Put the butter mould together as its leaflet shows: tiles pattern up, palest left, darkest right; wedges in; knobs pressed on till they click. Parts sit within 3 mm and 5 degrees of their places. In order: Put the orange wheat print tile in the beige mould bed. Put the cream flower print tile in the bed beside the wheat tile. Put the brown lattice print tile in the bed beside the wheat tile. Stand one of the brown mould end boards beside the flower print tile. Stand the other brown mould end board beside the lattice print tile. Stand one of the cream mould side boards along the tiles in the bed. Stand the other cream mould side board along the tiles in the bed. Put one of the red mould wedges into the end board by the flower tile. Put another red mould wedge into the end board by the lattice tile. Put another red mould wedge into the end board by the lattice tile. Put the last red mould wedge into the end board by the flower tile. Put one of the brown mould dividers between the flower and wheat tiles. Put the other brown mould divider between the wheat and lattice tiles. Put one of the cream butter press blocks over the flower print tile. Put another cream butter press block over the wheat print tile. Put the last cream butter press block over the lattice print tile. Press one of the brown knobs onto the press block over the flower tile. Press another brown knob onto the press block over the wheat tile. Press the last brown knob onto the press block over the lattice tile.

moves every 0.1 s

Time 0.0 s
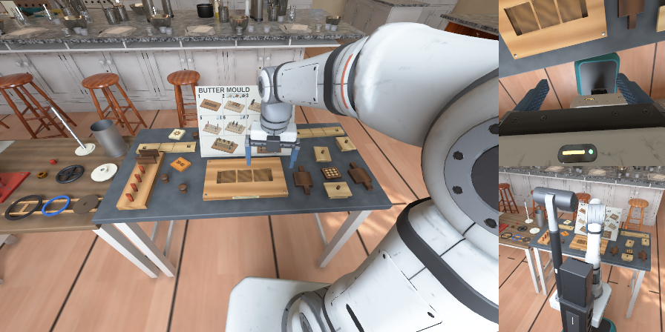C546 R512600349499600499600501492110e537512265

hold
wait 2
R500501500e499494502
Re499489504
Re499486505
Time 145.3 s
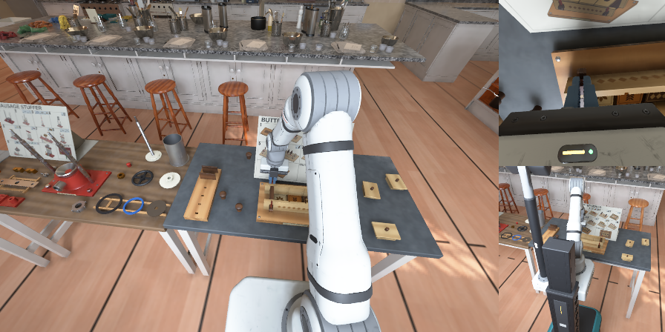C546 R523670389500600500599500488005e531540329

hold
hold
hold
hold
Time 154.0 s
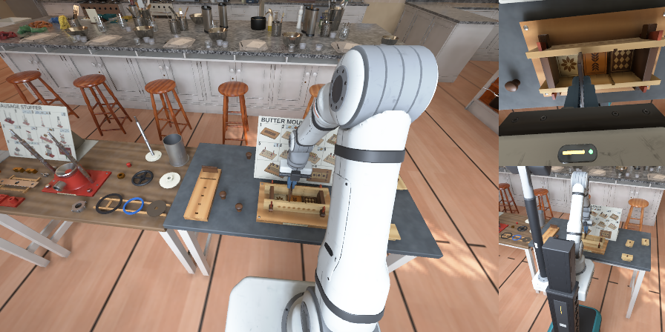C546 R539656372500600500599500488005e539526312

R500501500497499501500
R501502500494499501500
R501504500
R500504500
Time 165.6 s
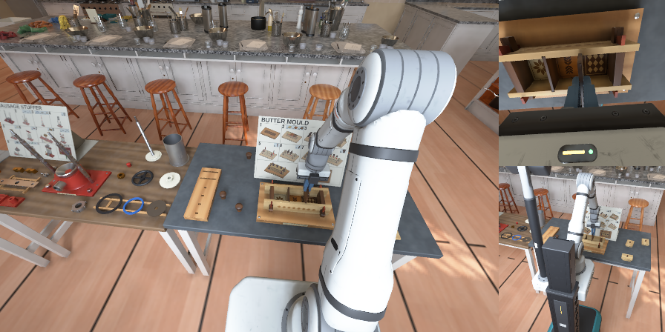C546 R555659371499600497599500489005e547528314

hold
hold
R499505499502500500500
R499511498503500500500
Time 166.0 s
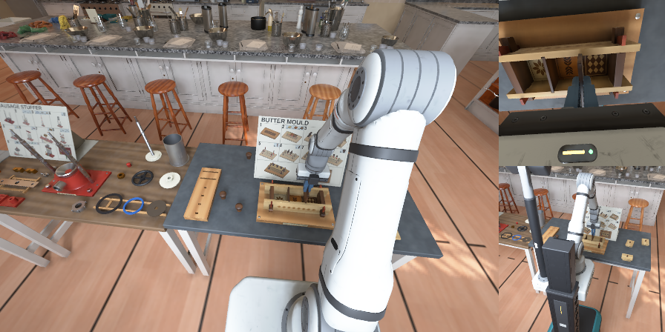C546 R555660371499600499599500489005e547528314

R500519499
R500524500
R500523500500501500500
R500517500
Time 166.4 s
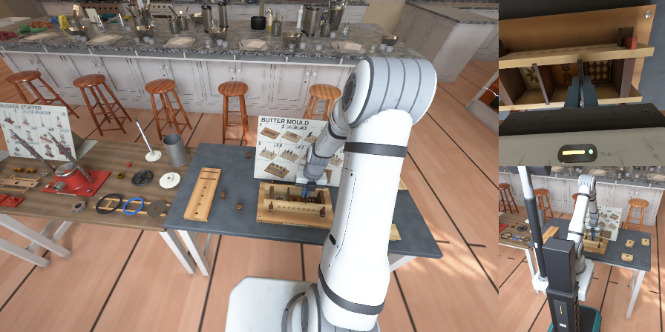C546 R555669370500600499599500488005e548532319

R500512499
R500509500
hold
R500502500
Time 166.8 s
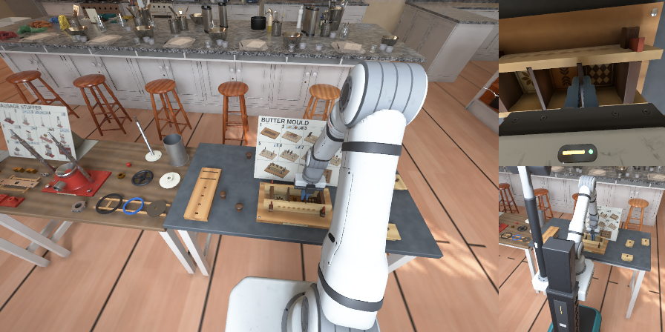C546 R555673370500600500599500488005e549534322

hold
hold
R500500500500500500510
hold
hold
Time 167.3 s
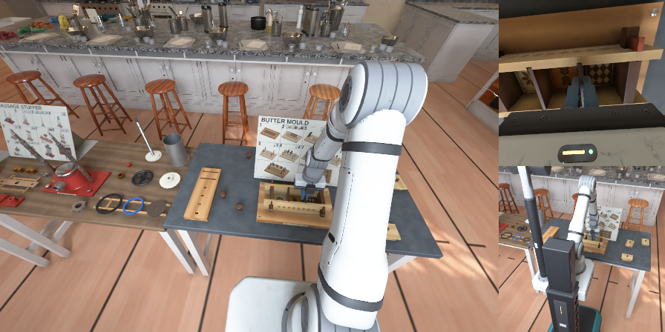C546 R555673371500600500599500488009e549534323

hold
hold
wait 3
R500491499
R502482500500500500515
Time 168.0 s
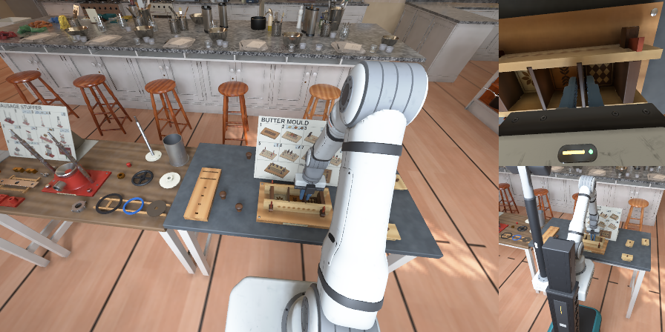C546 R555672370500600500599500488015e549533321

R512477501
R525479503
R540486505
R550492506
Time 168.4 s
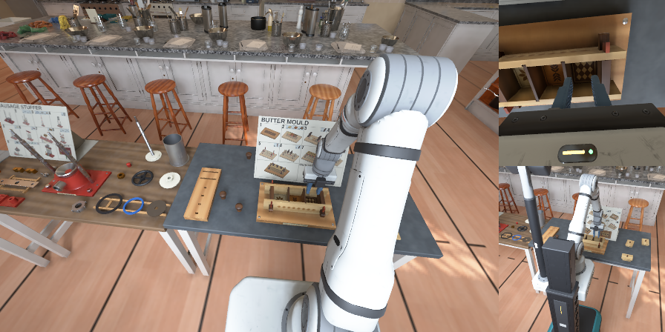C546 R565663372499600500599501488030e553530317

R554498507
R553499507500499500500
R553500506
R554500506
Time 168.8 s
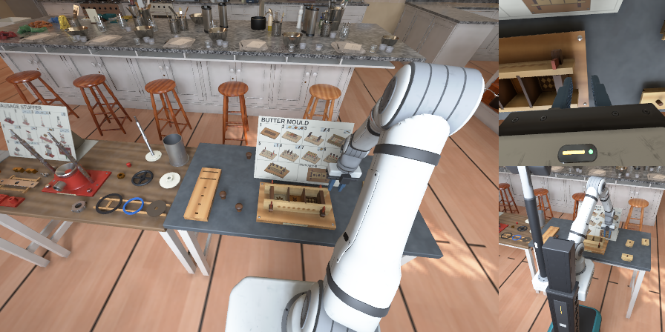C546 R585662374499600500599501489030e564534317

R555500507
R555500507
R554500507500499499500
R553500506
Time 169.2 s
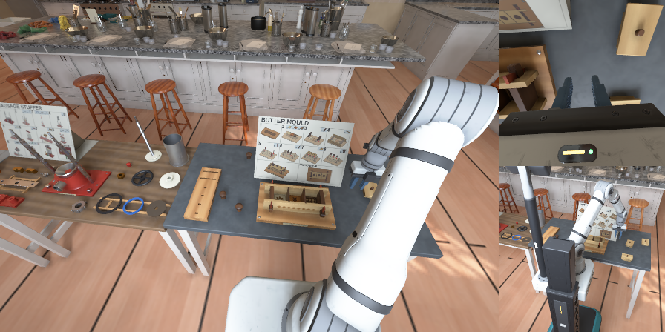C546 R609663377498600500599501489030e576540319

R553500507
R554500507
R555500507
R555500507
